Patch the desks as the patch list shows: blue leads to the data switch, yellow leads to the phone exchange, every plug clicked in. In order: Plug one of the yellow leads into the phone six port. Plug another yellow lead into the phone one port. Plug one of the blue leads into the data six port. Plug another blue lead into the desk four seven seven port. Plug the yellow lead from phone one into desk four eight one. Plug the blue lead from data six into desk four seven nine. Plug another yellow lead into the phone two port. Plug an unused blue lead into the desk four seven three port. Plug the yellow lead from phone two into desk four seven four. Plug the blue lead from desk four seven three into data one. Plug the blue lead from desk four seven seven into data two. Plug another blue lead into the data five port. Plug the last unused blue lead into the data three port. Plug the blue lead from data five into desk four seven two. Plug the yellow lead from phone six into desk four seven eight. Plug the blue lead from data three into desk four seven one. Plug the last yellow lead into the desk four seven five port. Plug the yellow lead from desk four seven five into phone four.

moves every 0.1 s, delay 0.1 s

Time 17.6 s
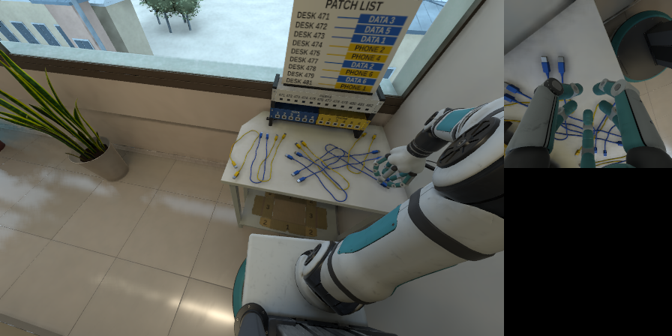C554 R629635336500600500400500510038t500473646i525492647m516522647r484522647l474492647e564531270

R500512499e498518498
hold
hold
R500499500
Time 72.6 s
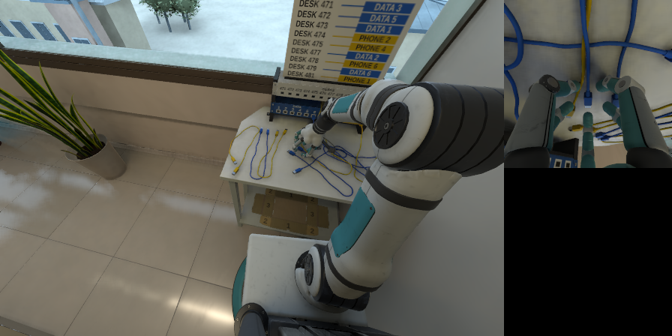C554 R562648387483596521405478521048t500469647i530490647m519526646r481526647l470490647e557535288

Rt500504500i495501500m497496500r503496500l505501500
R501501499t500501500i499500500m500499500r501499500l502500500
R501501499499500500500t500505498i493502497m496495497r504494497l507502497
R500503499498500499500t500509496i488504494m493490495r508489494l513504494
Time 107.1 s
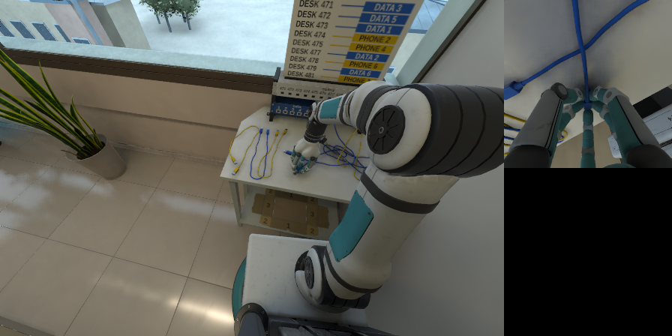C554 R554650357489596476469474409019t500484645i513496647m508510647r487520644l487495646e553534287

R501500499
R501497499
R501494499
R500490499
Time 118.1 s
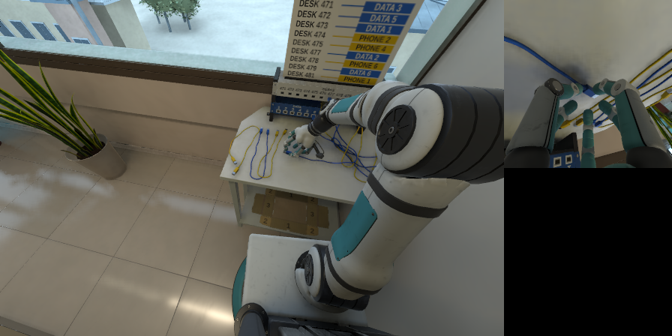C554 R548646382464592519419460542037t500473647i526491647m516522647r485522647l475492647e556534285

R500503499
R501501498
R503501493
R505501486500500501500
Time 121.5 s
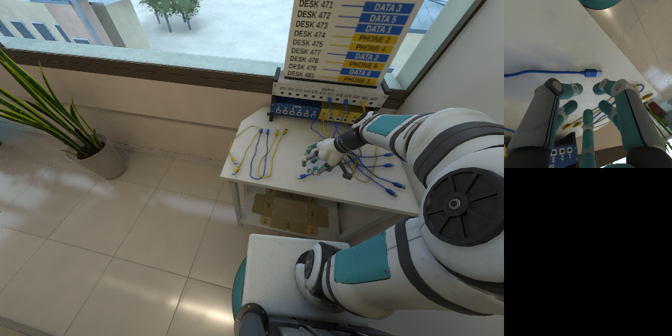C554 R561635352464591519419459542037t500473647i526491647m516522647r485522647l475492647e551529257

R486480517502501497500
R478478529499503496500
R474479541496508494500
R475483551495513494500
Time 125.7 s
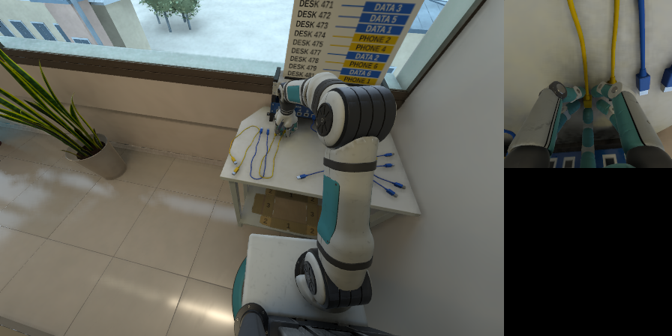C554 R544649417511597520486482597027t500480646i520494647m513517647r486519647l480494647e546548311

Rt500499500i494501500m497496500l505502500
Ri500499500m497496500l505502500
Rm497496500l506502500
Rm497496500r501500500l501500499
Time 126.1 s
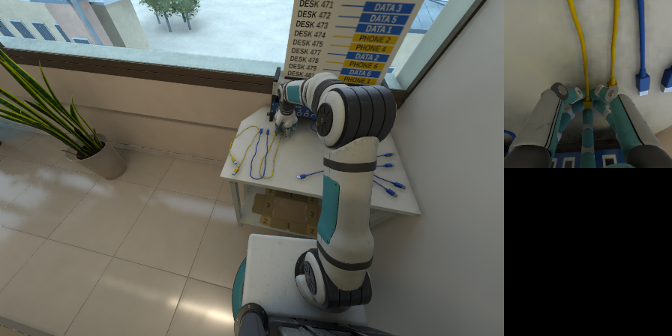C554 R544649416511597520486482597023t500482646i516496647m509513647r485520647l486495648e546548311

hold
Rt500505498i491502496m495493495r505493497l511504494
Rt500510495i483505491m490487489r510486492l520507488
Rt500515492i478507486m487482484r514481487l525509483
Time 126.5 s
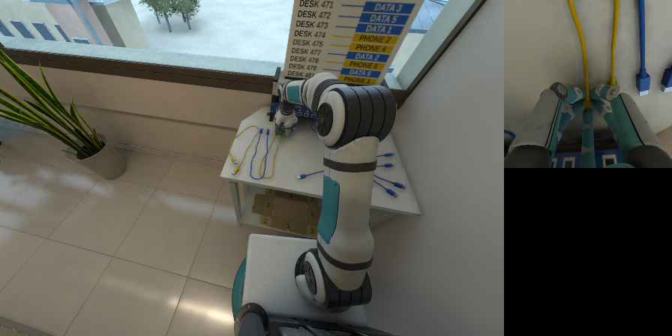C554 R544649417511597520486482597021t500482646i517495646m508510647r485519646l486495647e546548311

R501502498r513483489l524509484
R501501498r509487492
R501498498r510485491
R501495498
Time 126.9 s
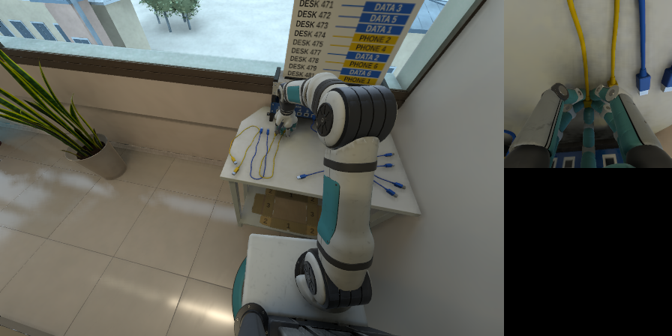C554 R544649416511597520486481597016t500483645i516496646m508509646r489517644l488495647e546547311

R501491499r510484490
R501487499t500508496i485504492m490488491r506489495l518506489
R501484499
R501483499r506489494
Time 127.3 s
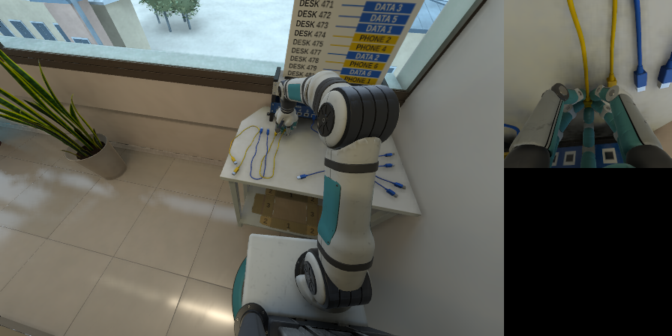C554 R544646416511597520486482597017t500484645i515496646m508510646r489517645l488495647e546546309

R501486499t500509495m490487490
hold
hold
hold
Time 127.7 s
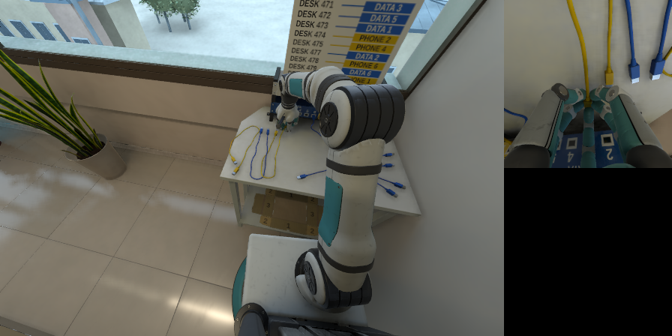C554 R544641416511597520486482597017t500484645i515496646m508510647r489517645l488495648e546545308

hold
R503494494
R506489488501500501500
R513481479503498502500
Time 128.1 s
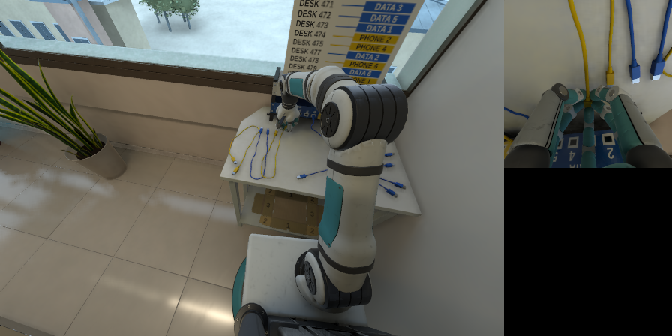C554 R545640415511597520486482597017t500484645i515496646m508510647r489517645l488495648e546545307

R519475471505496502500
R525471467508495502500
R528470465509495502500
R532472466511496502500
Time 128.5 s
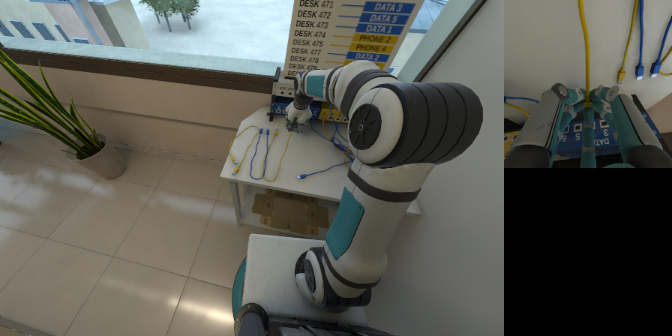C554 R553630403507595529481472594017t500484645i515496646m508510647r489517645l488495648e550536292

R536474469512496501500
R541478474512497498500
R545482479512499497500
R548487486512500495500
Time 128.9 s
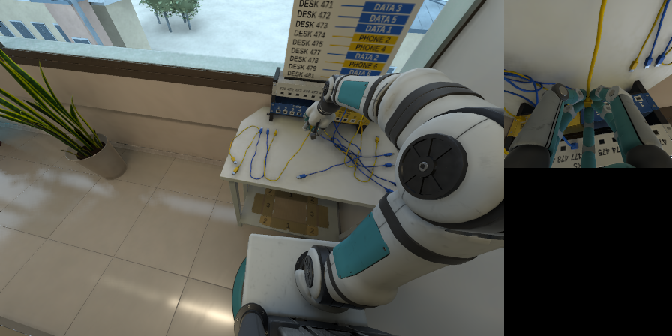C554 R569619392505588546476456586017t500484645i515496646m508510647r489517645l488495648e552530270

R550491495512500494500
R548498509510500493500t500510494i482504490m489485488r508487492l521507487
R542505522508499492500t500509495i484504491m490487490r506489493l519507488
R529517533505496492500t500510495i482504490m489485488r508487492l521507487
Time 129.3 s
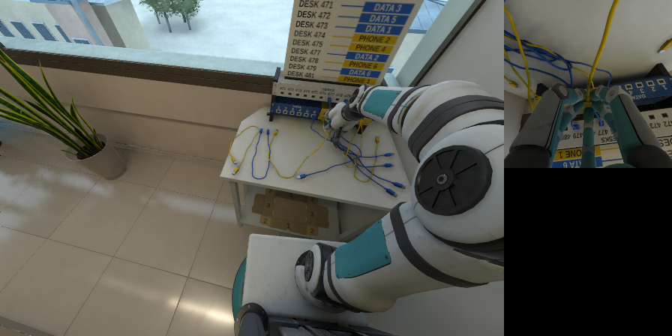C554 R590617393512579560471445578016t500484645i515496646m508510647r489517645l488496648e553529264

R516527537503494493500t500512493i480505488m488483486r509485490l523508484
R508534534501494494500t500513492i478506486m486482485r510484489l525509483
R505534527500494495500
R503527518500496497500
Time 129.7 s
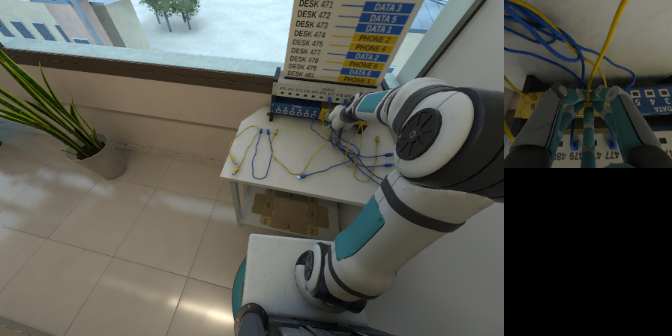C554 R597630408514576564458446573016t500484645i515497646m508510646r489517645l488496648e560533284

R501517510500498498500t500511494i481504489m488484487r508486491l522507485
R500508504t500508496i485503491m490487490r506489493l518506488
R500503502
hold
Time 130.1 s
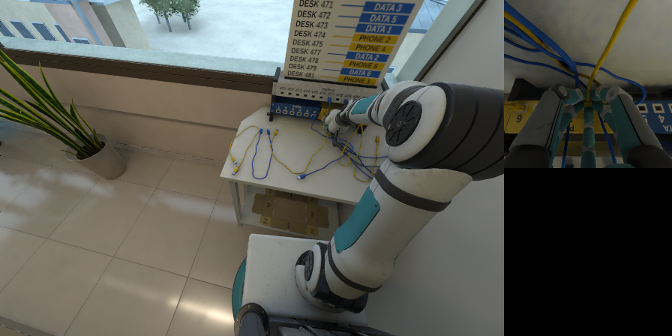C554 R597635411514576564456447573017t500484645i515497646m508510647r489517645l488496648e561535288

hold
hold
hold
hold
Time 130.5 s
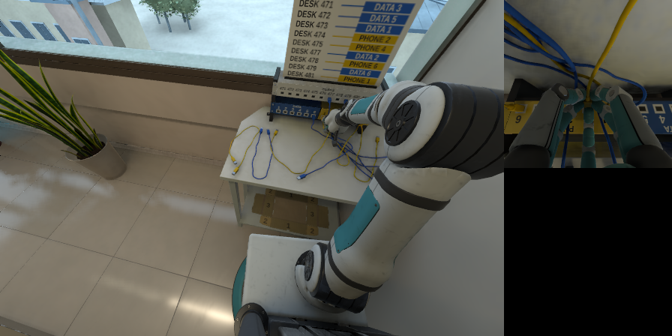C554 R597635411514576564456447573017t500484645i515497646m508510647r489517645l488496648e561535288

R503500503
R505500507501500499500
R505500509
R503499508501500500500
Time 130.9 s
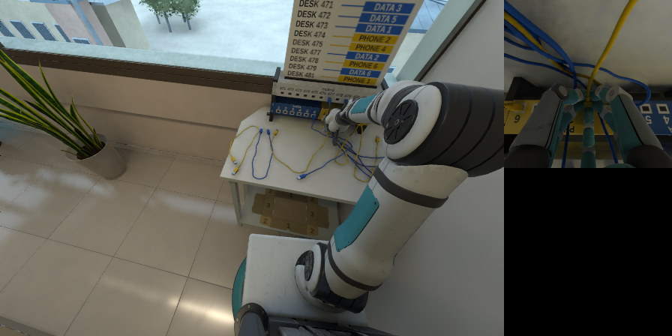C554 R599635414515575565455447572017t500484645i515497646m508510647r489517645l488496648e562536290

R502499508t500510495i483504491m489486489r507488493l520507487
R502500508t500511494i481505489m488484487r508486491l522507485
R502500507502500500500t500513493i479505488m487482486r510484490l524508484
R502500508504500499500t500514492i478506486m486482485r510484490l524509483
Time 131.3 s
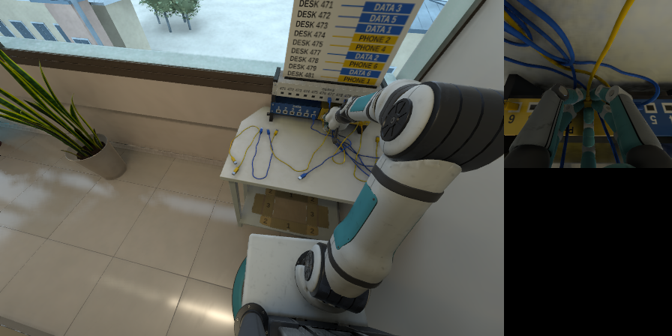C554 R599635417515574565456446572016t500483646i516496646m508509646r490516644l489495647e562537293

R502499509505499499500
R503498509506499499500
R503498507504500499500
hold
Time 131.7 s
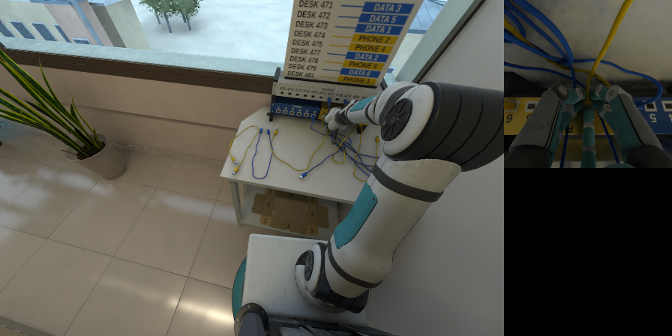C554 R599635418515570569455442568015t500483646i516495646m509508646r491516645l489494647e563537293

hold
hold
R502495505502501499500
R502492504503501499500t500513492i480506487m487486487r507487491l522509485
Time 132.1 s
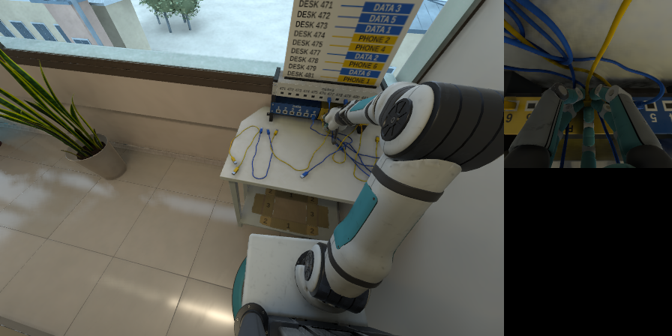C554 R599635418515570570454442568015t500482646i516495646m509508646r491516645l489494647e562537293

R502490503t500512494i482506489m488488489r506488492l520509487
R502488503t500511494i483505490m489489490r506490493l519508488
R502489505t500510495i484504491r504493495l518508488
R502491508t500509496i485504492m490489491r500499500l517507489
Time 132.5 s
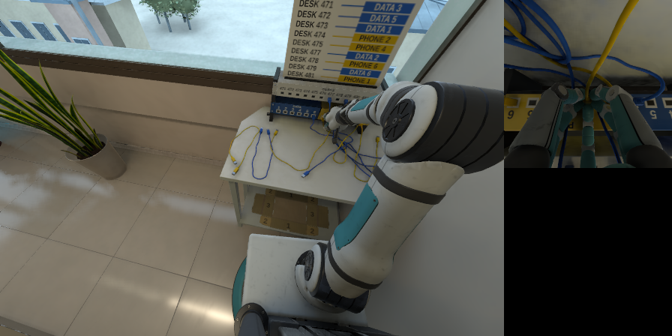C554 R600633418515570570455442568009t500483645i516496646m509508646r495507639l488495648e562537292

R502493510r499501501
R503493512t500509496i486504493m490490492
R503493513t500509496r499501501l516507490
R503494514
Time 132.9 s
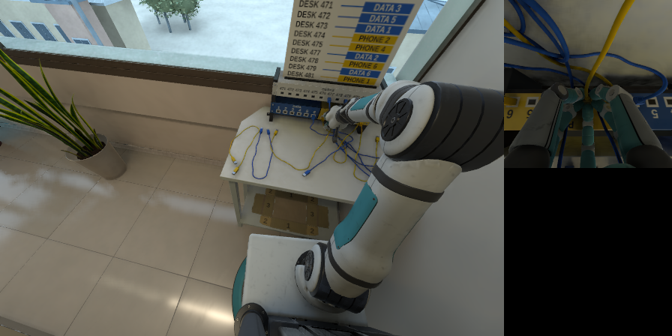C554 R600633419515570569455442568011t500482646i517496646m510508646r494508640l489494648e563537293

Rm489491492
R502494513
hold
hold
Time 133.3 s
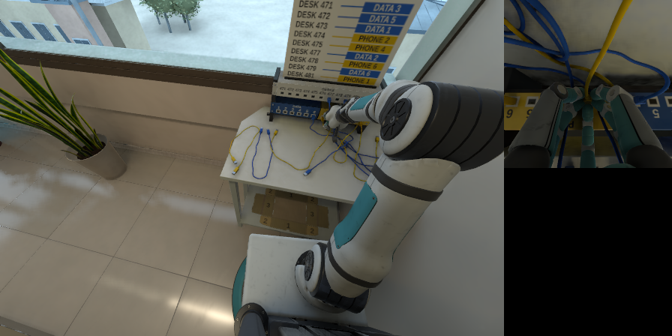C554 R600633420515571569455443568012t500481646i517496647m510507646r494508640l490493648e563537294

hold
R502494509
R501494505
R500495504
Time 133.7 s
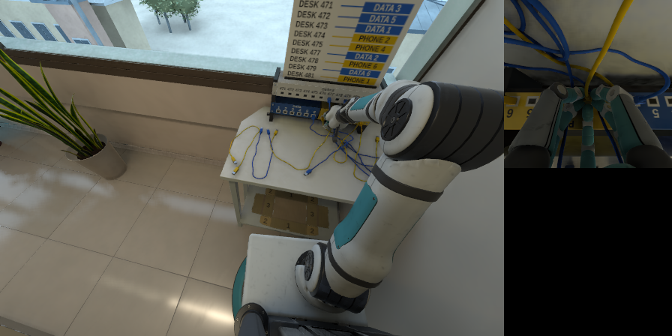C554 R600633419515570570455442568011t500481646i517497646m510508646r494508640l489494648e563537293

R500494503
R501494506
R502494510
R502494512
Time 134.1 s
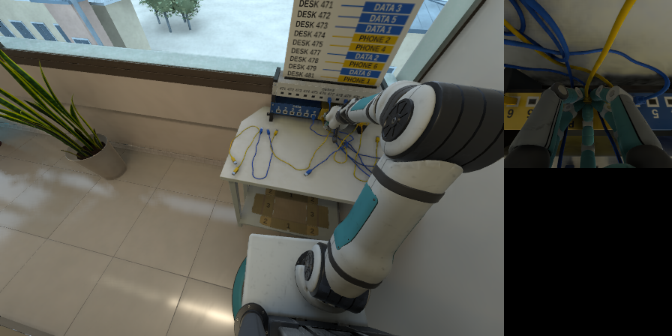C554 R600633419515570570455442568011t500482646i517497646m510508646r494508640l489494648e562537293

R503494514
R503494516
R503494517
R503495517
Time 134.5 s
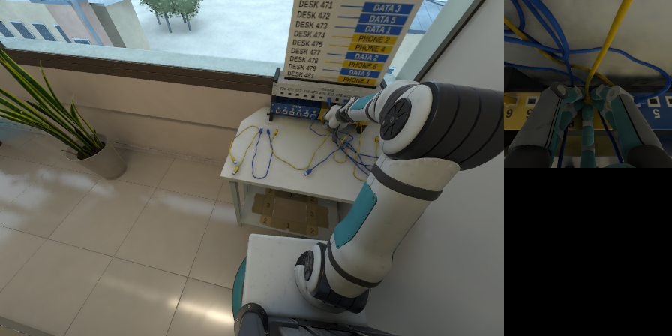C554 R600633420515571569455443568013t500480647i518496647m511507646r494508640l491492647e563538294

hold
Rt500510495r498505503
Ri484502492l512510492
R503497510m489491493l512508492
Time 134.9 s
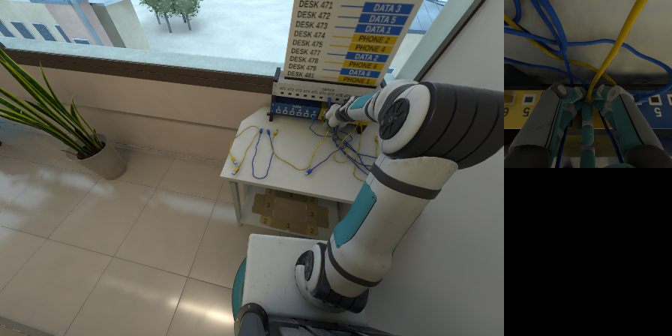C554 R600633421515570570455442568009t500481647i518497647m511507646r496504638l492492647e563538295

R502498505t500507496i488500494m492495495r496507505l507506494
R500500500t500502498i496498497m498503498r493510507l496502498
R500500499t500498500i501496499m502508500r492512508l489500500
R500498498i502496500m502509500r492512507l489500500
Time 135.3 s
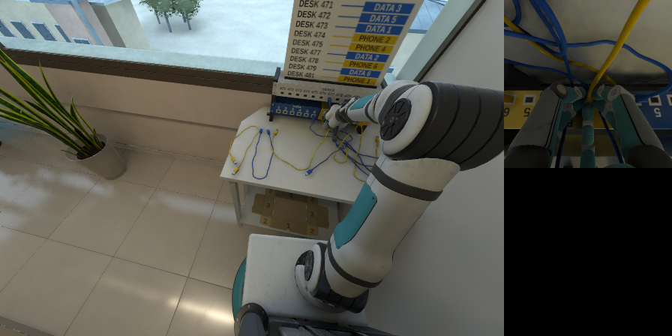C554 R600633420516569571454441567012t500480646i519498646m511510646r495507640l489493646e563538293

R499493493501500500500i502495501m502509502r490514508l489501502
R497487485t500499500i502494501m500505501r490515508l492501501
R495476474501500500500i501495501m500501501r491513506l494501501
R493468465t500498500i502499500m501501500r497504501l495500500
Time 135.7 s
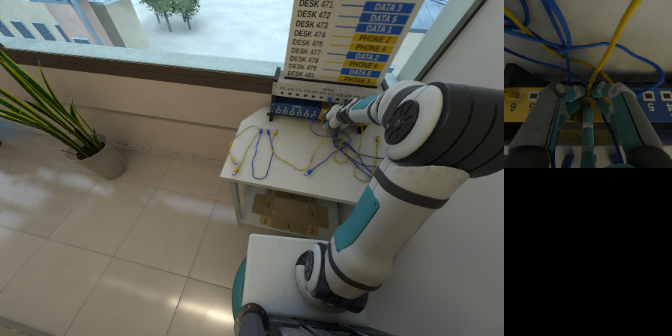C554 R598628414516568572455440566030t500478647i521492647m513518647r485521649l477493647e560534285

R490461459501500501500t500495500i504500500m503504500r499501498l493499500
R485460457500500502500i504500500m504506500l493499500
R472467462498497503500m503504500
R457479470495493504500m501501500l501500500
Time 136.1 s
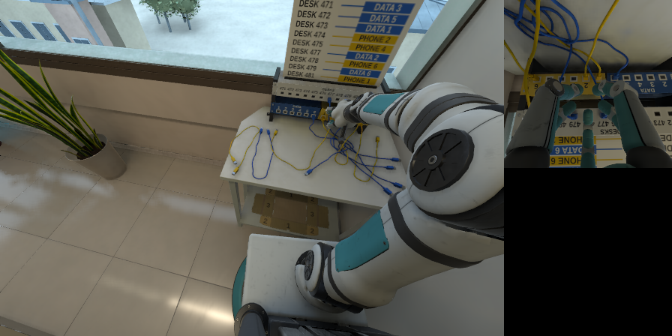C554 R591612398513568572455439565038t500473647i525492647m516522647r484522647l470492647e553529264

R446491480491491504500l504500500
R441500487489489504500
R439504494488488503500
R439505500487488503500
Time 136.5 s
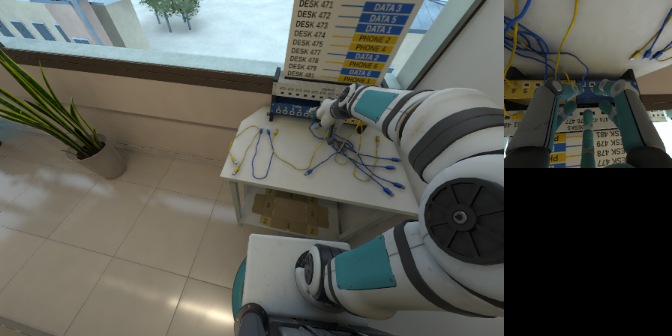C554 R566611391500578563448446566038t500473647i525492647m516522647r484522647l474492647e551529257

R442508513486489502500
R446511526486490500500
R450514535487492499500
R453515538489493498500
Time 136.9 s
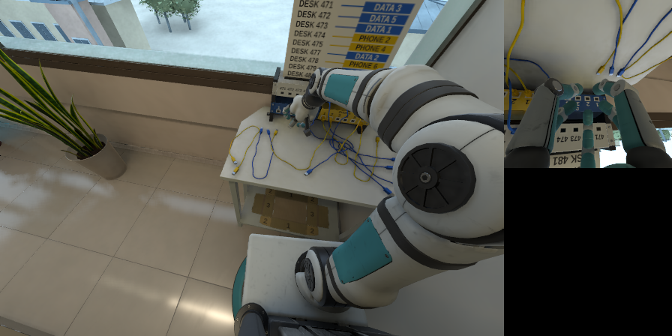C554 R545615398492588547440458568038t500473647i525492647m516522647r484522647l474492647e551529268

R456517538490494497500
R460522535491496497500
R471531525491498497500
R483537514491500497500
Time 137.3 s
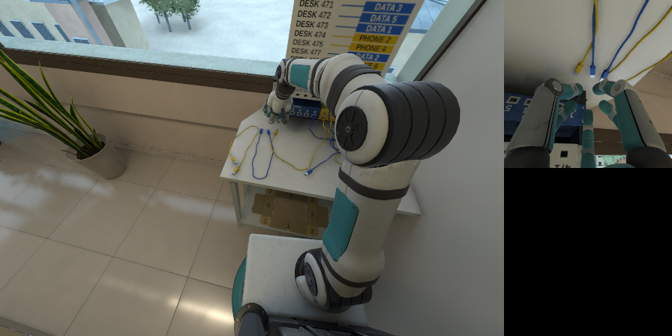C554 R526626414495595531433474570038t500473647i525492647m516522647r484522647l474492647e544539298

R493530506493500497500
R499519501495500498500
R501509499
hold
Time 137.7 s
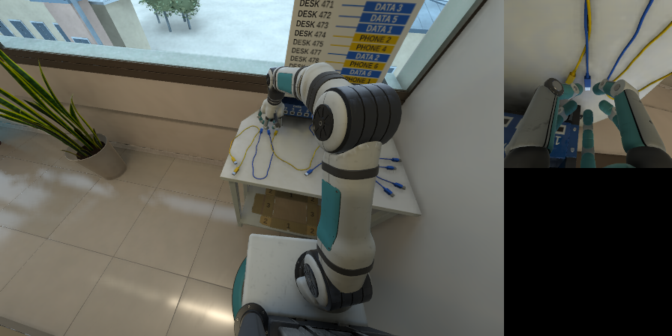C554 R524636416498597523433482572038t500473647i525492647m516522647r484522647l474492647e542544306

R501500499
hold
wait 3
R500509498
R500519497500499500500
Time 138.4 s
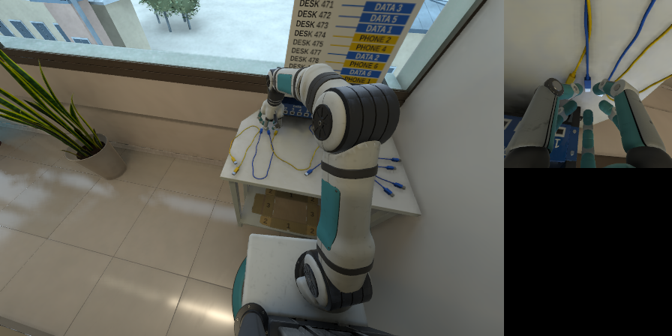C554 R524637416498597523433482572038t500473647i525492647m516522647r484522647l474492647e542544306

R500523498
R500520498500499500500
R500517498500499500500
R500513499
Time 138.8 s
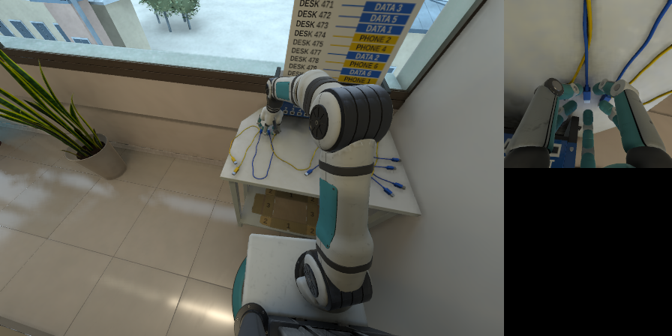C554 R524646415498597522432482571038t500473647i525492647m516522647r484522647l474492647e542546308

R501508499
R501505499
Rt500503501i497501500m498498500r502497500l504501500
Rt500503501i496501500m497496500r503496500l505502500
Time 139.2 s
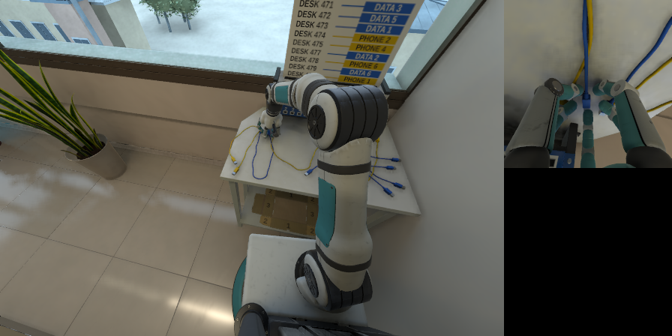C554 R524649415498597522431482571037t500475646i524493646m516521647r484522647l474492647e541547310

Rt500503501i496501500r503496500l505502500
Rt500504501i496501501m497496500r500499500l505502500
Rt500504501i496501500m497496500r500500499l505502500
Rt500502500i495501500m497496500l506502500
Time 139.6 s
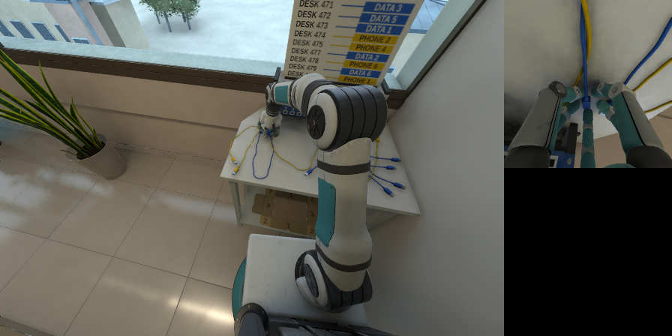C554 R523649416498597523431482571028t500481646i519494647m513517647r485521647l480494647e541547310

Rt500498500i495501500m497496500l506502500
Rm497496500l506502500
Rm497496500
Ri501500500m496495500l501500499
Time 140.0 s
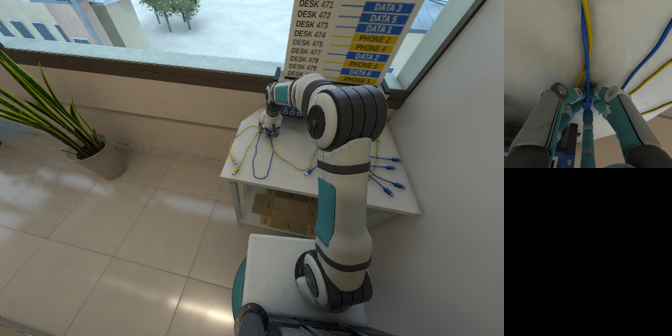C554 R523650416498597523432482571024t500482646i515495647m509513647r484521646l485495648e541547310

Rm496495499
Rm497497499
Rt500504498i492503496m495493494r505493497l512504494
Rt500510495i484505490m490486488r510486492l520507488
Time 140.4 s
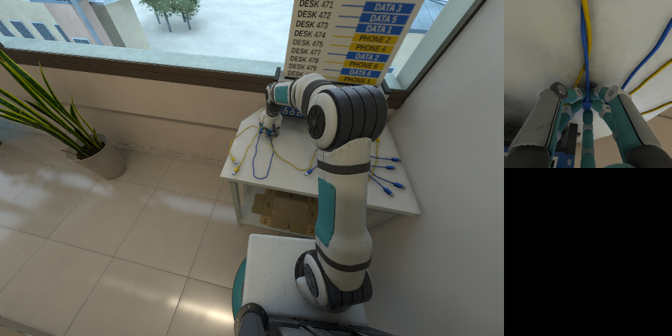C554 R523650416498597523432482571022t500482645i515495646m507510647r484521646l484495648e541547310

Rt500514493i478507486m486482484r514481488l525509484
hold
R501502498r511485491
R501500498
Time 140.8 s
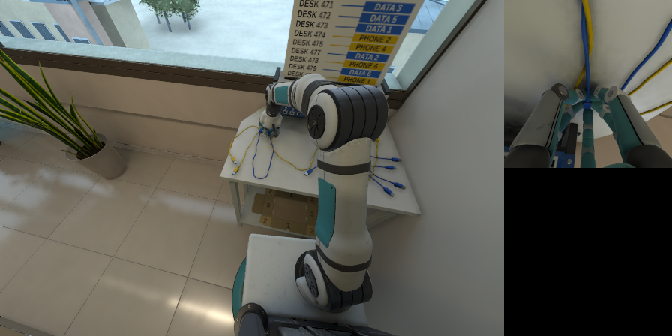C554 R523650416497597523432481570017t500484645i513496645m507509646r487518644l487495647e541547309

R501498498l524509484
R501495498
R501491498
R500486499t500507496i485504492m490487490r507490494l518506489
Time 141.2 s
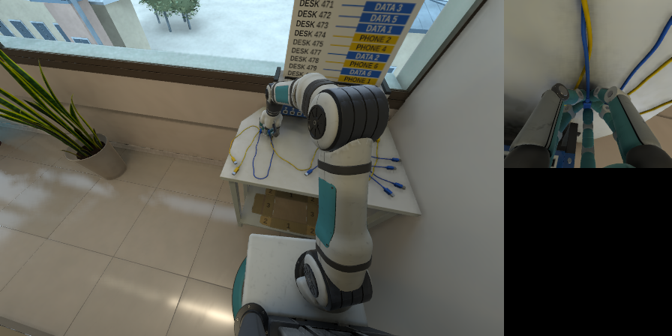C554 R524649415498597523432482571016t500485645i513496645m507509646r487518645l487495647e541547309

R500484499
R501483499
R501486500i485505491
hold
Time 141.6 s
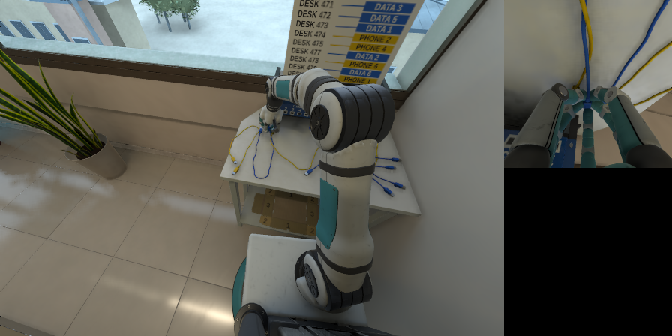C554 R524642415498597523432482571017t500484645i513496646m507509646r487518645l487495647e542545307

R501498499
hold
hold
hold
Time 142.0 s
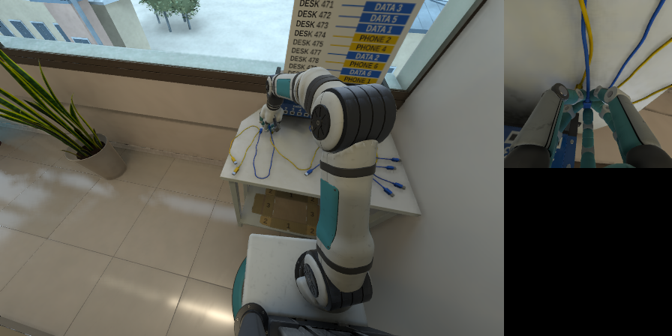C554 R524642415498597522432482571017t500484645i513496646m507509646r487518645l487495647e542545307

R502493499501500500500
R505485499503501500500
R513475498507504500500
R522469497510508499500
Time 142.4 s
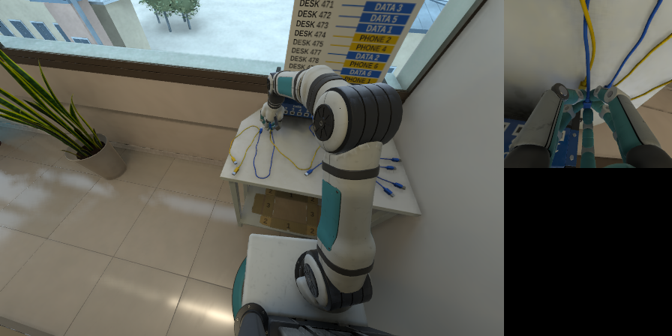C554 R525638415498597526432480571017t500484645i513496646m507509646r487518645l487495647e542544305

R529464496514511498500
R533462496516512498500i484505490m489486489r508489493l519507488
R534462496517512499500i485505491m490487490r508490494l518507489
R534463497517512499500i484505490m489486489r508489493l519507488
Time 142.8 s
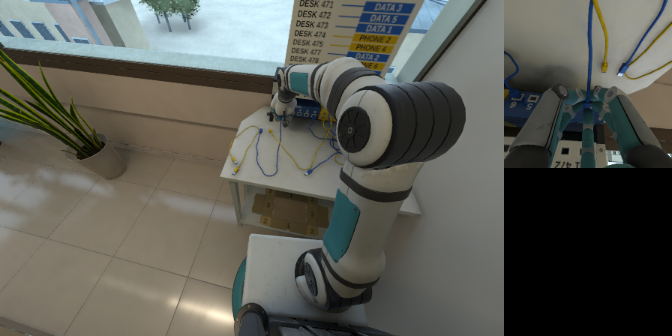C554 R538622415506589545444466575017t500484645i513496646m507509646r487518645l487495647e546536292

R532469504516511500500i485505491m490487490r508490494l518507489
R529476510513509500500
R520488513508505500500i484505490m489486489r508489493l519507488
R510495512504503500500i485504491m490487490r508489494l518506489
